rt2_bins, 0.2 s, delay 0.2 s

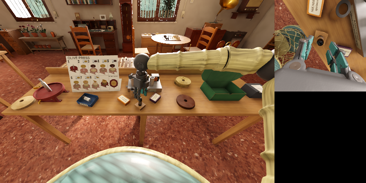R 539 175 124, -1 1 -100, 92 -39 -1, 52. Camera 127 31 563, 68 28 -68, 38 -93 0

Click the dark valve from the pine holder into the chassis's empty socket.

0 128 129 108 128 128 128 136
